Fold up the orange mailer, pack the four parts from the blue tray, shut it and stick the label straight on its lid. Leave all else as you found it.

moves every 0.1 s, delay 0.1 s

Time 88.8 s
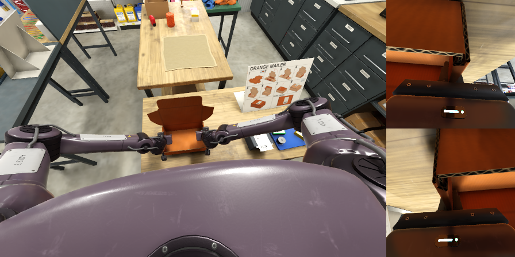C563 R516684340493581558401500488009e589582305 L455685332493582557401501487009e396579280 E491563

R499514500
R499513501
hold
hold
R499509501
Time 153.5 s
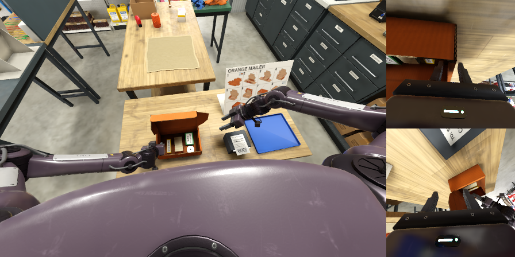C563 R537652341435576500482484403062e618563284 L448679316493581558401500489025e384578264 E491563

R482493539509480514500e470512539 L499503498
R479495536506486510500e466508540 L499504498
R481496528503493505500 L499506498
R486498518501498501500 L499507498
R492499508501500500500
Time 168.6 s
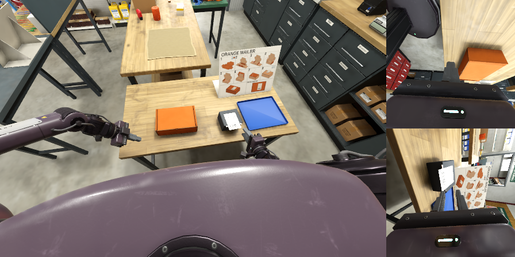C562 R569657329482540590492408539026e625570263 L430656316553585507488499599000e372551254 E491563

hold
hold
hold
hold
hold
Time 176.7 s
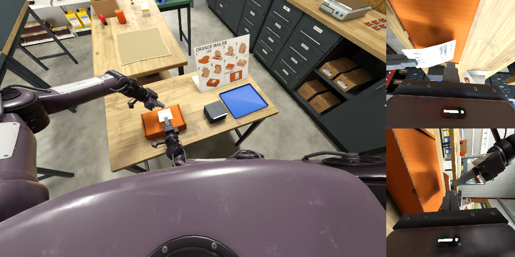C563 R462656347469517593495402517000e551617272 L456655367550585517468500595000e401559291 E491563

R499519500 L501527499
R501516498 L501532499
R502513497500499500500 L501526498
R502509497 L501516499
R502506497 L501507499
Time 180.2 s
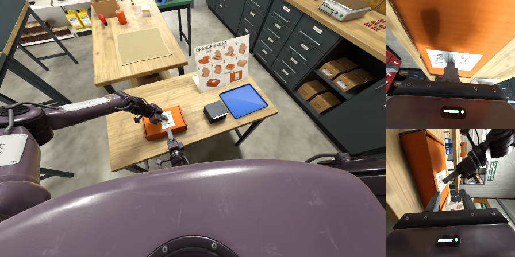C563 R468657326468518593494402517050e559620262 L461670354550584518467499595000e397567286 E491563

L503500494
L506498485e495496497
R501499499 L508497478e492494495
L506500483e496500497
L504505491
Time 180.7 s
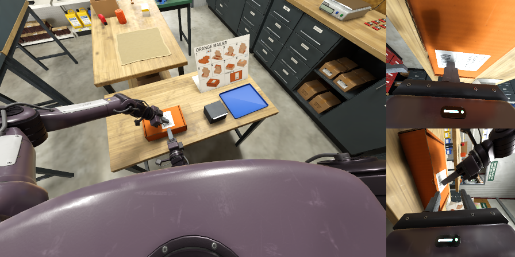C563 R468657326468518593494402517050e559620261 L463669347550585517468500595000e394566283 E491563

L502506497
L501506499
L501503499
L500498498499500501540
L494490497499499500540
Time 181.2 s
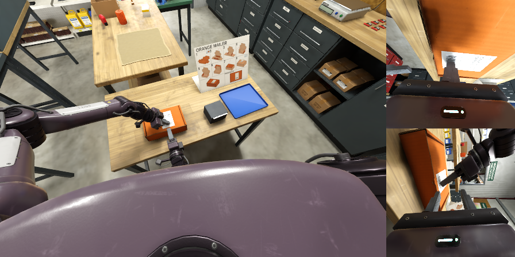C563 R468657326468518593494402517050e559620262 L463670347550585517468500595000e394566284 E491563

L486483495499499499540
L471481491499498499540
L459482487499497498540
L452482486498496498528
L451483485497496498500e479486473
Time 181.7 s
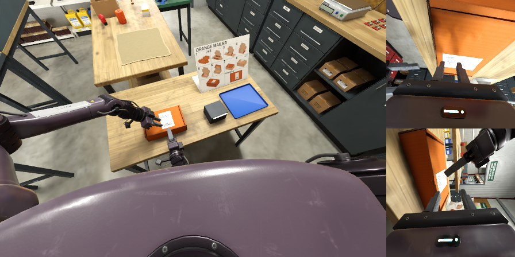C563 R468657326468518593494402517050e559620262 L448661342551584518464503593043e382560272 E491563

L452483487498496498500e482486474
L453484487498496498500e485488475
L453484486498497497500e488488476
L454484486498497498500
L464487489498497499500
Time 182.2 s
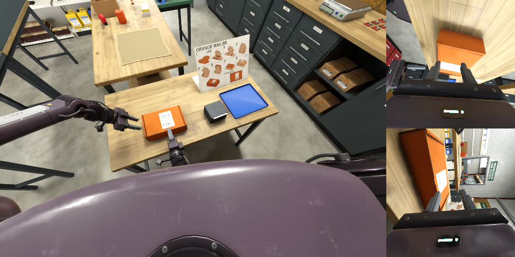C563 R469657326468518593494402517050e560620262 L421653335554582518457508590050e374552257 E491563

L476491493499498499500
L488495496499499499500
hold
hold
hold
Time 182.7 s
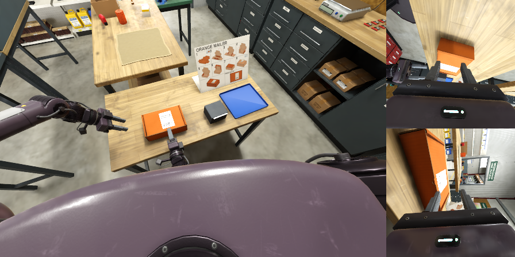C563 R469657326468518593494402517050e560620262 L411650333555582518455510589050e373552254 E491563

hold
hold
hold
R500499499 L502499499
hold
hold
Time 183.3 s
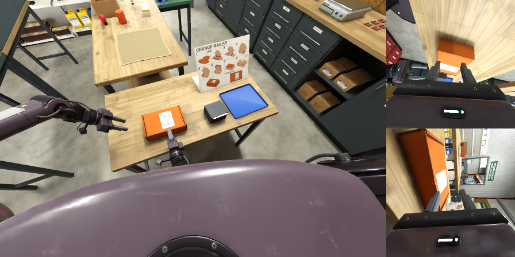C563 R468657326468518593494402517050e560620262 L411650333555582518455510589050e373552254 E491563

hold
hold
hold
hold
hold
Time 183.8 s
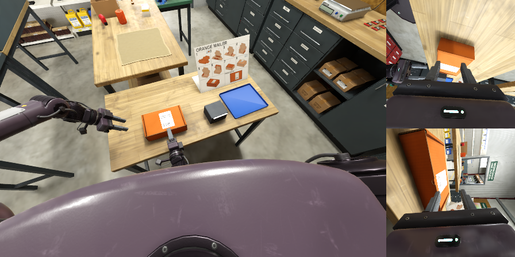C563 R468657326468518593494402517050e560620262 L411650333555582518455510589050e373552254 E491563

hold
hold
hold
hold
hold
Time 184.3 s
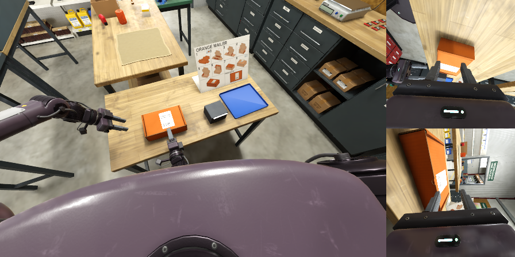C563 R468657326468518593494402517050e560620262 L411650333555582518455510589050e373552254 E491563

done
